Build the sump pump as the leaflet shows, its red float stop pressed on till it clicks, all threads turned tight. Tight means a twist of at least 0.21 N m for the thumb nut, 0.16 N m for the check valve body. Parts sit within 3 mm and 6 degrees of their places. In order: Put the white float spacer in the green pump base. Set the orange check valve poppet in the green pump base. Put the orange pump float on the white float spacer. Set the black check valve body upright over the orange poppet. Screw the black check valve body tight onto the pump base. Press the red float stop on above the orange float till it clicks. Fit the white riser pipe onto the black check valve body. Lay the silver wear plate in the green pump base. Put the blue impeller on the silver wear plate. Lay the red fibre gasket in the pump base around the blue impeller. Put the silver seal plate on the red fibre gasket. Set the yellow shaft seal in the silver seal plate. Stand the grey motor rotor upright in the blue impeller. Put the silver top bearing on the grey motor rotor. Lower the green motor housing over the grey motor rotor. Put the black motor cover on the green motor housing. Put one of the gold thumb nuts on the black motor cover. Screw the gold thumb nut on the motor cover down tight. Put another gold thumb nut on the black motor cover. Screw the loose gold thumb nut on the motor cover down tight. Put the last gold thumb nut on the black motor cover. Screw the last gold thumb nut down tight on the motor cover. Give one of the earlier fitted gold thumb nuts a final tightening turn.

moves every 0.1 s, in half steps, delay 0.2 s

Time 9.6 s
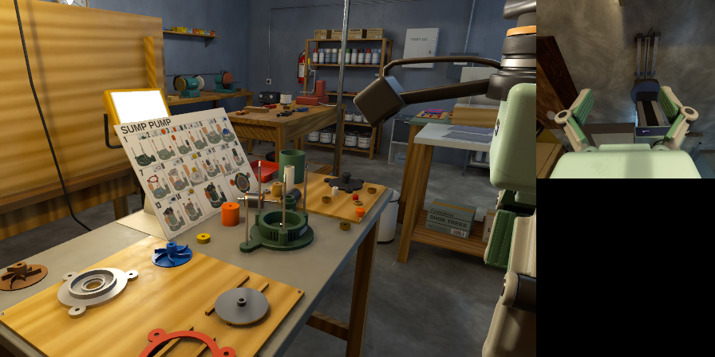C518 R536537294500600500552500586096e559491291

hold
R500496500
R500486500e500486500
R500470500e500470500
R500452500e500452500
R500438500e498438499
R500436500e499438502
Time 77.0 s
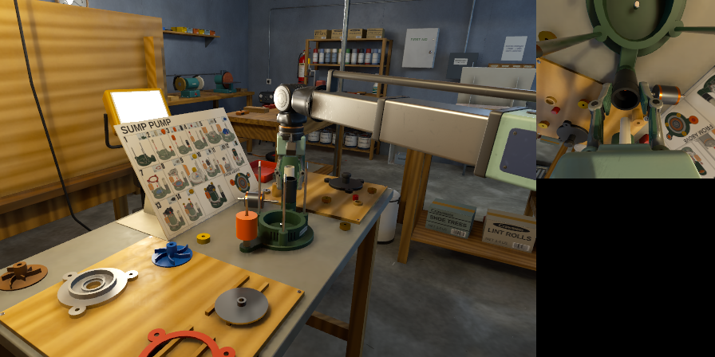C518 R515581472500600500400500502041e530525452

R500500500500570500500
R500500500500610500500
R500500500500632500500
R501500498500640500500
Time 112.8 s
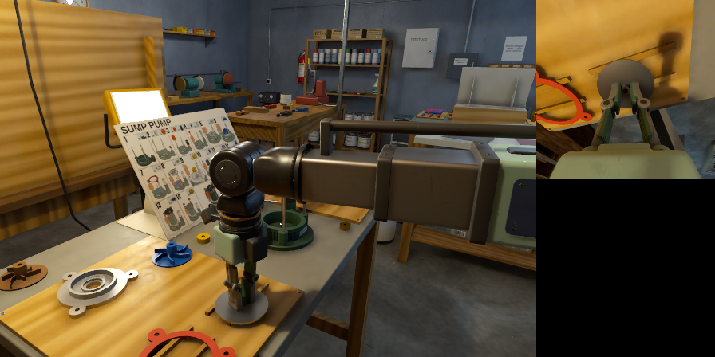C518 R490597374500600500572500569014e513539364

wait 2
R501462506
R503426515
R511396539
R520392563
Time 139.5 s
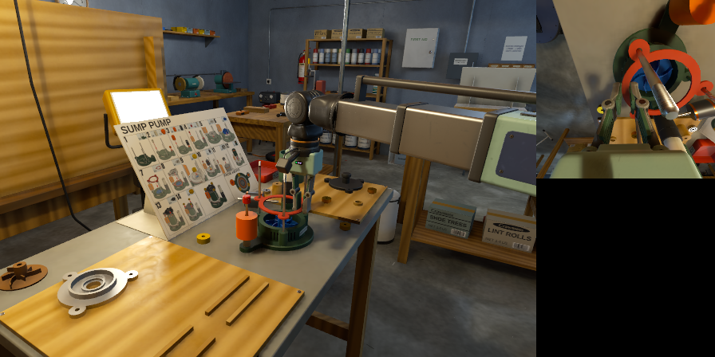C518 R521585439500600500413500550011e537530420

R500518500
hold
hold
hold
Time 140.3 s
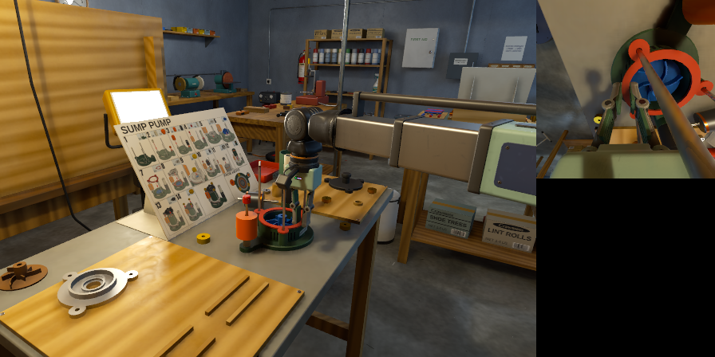C518 R521591439500600500413500550015e537534420

hold
hold
R500464500
R500426500
R498390499
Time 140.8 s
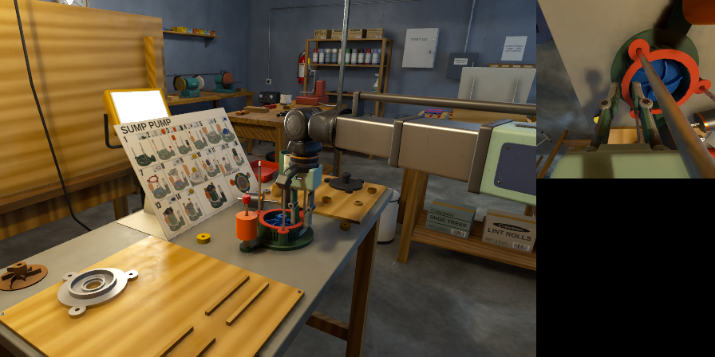C518 R521591439500600500413500550020e537534420

R497374498500502500500
R491368495500504500500
R483366492500508500500
R471370485500514500500
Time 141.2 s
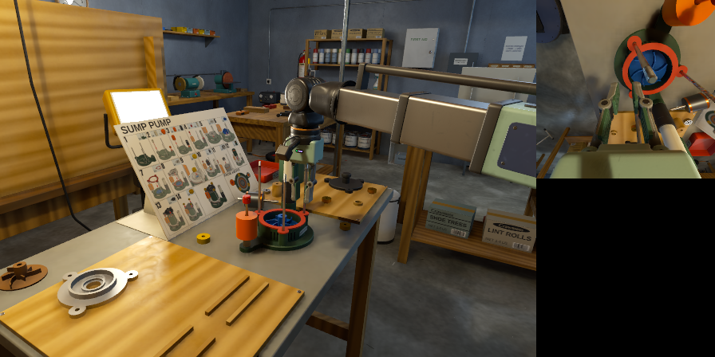C518 R520569438500600500414500551020e537515420

R454380477498520499540
R431406465498530499540
R411438455500538500540
R397480446500544500540
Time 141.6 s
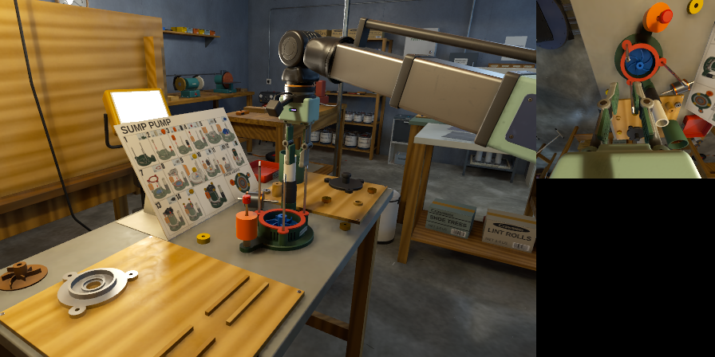C518 R515551436500600500418500558029e533501418

R391510444500546500536
R390534443499546502500
R390542443499546502500
R391546442499546502500
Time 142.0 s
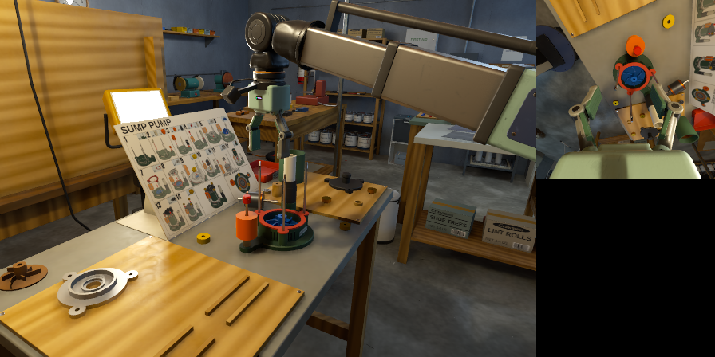C518 R496548426501600500438500579096e514497410

R391546442500546500500
R393546443500546500500
R391548444500546500500
R391548444499548502500
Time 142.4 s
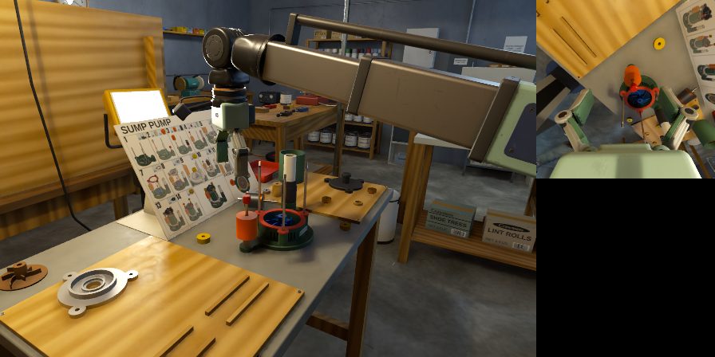C518 R479555417501600500459500591096e502502404

R391546444499548502500
R391546442499548502500
R393546443500546500500
R393548443502546501500
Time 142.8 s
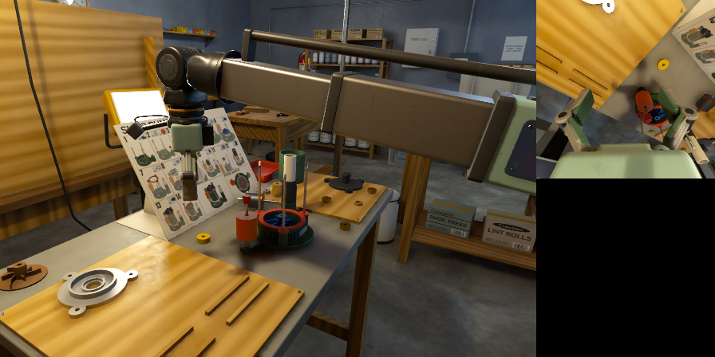C518 R459564406500600499490501599096e480510395

R393546443502546501500
R393546443499546502500
R391550444499546502500
R395558447499546502500
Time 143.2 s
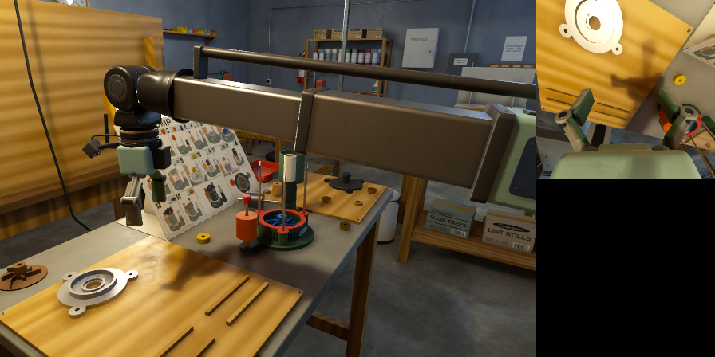C518 R440572397500600500517500599096e463517386

R403568449500542500500
R426574461500532500500
R452570473500520500500
R477550487
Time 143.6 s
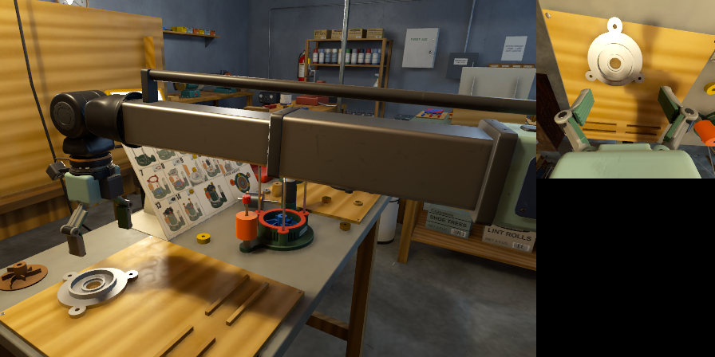C518 R423583388501600500541500591096e447527379

hold
hold
hold
hold
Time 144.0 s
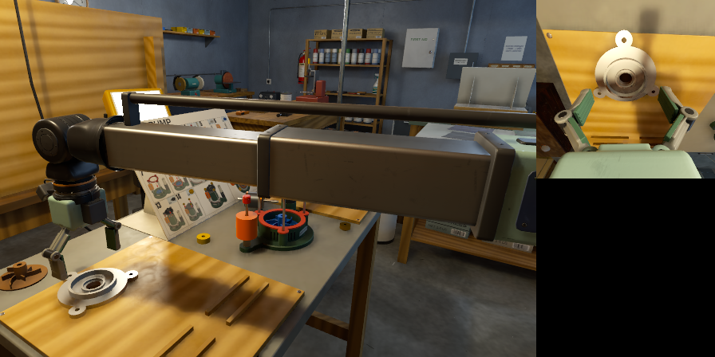C518 R420589386500600500545500590096e444532378

R500522500
R500544500
R500558500
R500552500
R500534500
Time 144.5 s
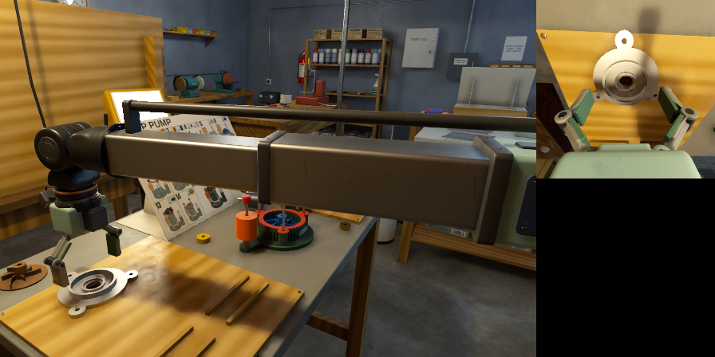C518 R421594386500600500544500590096e444535378

hold
hold
hold
R500500500502502501468
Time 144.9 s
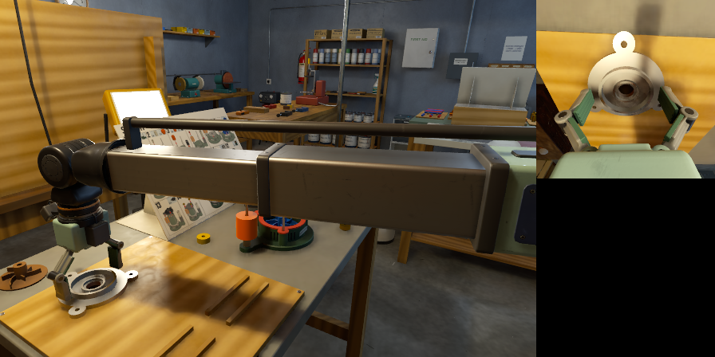C518 R420599386500600500544500590096e444541378

hold
R500500500500500500500
hold
hold
hold
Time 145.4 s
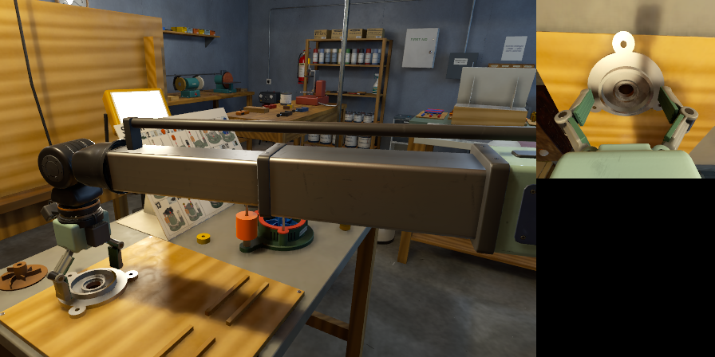C518 R420599386500600500545500589096e444541378

hold
hold
hold
hold
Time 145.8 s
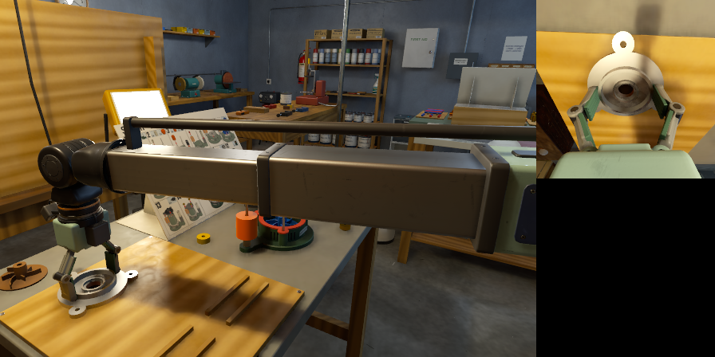C518 R421599386500600500545500589079e444541378

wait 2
R508462503
R519426512
R545402530
R572404548500502500500
R592420561
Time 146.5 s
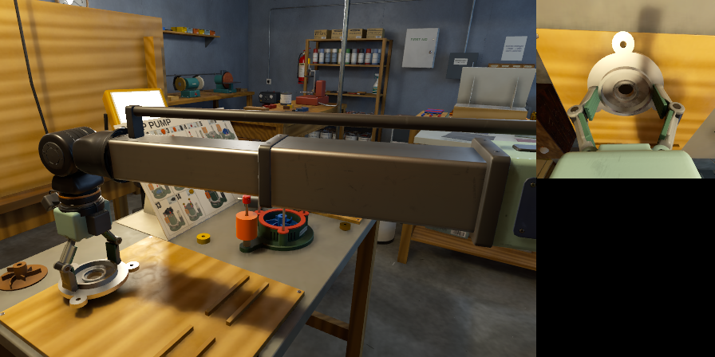C518 R422592387500600500545500590079e445537379

R604432568500504500500
R609442571
R611446572
R611446572500502500500
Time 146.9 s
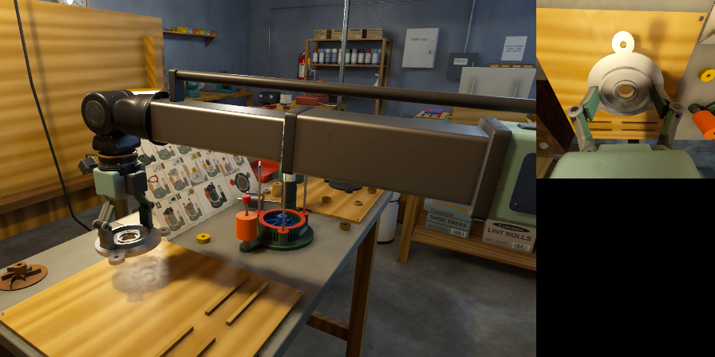C518 R440578399500600500546500589079e463522389

R611446572
R611446572500502500500
R611446572
R611446572501504498500
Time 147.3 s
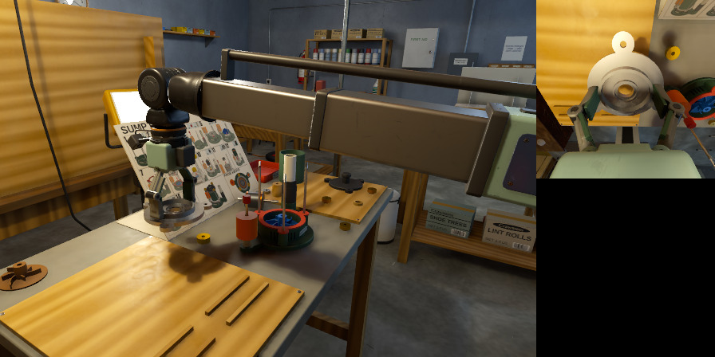C518 R456570410499600500547501588079e476516397

R611446572
R611446572
R611446572500502500500
R611446572500502500500
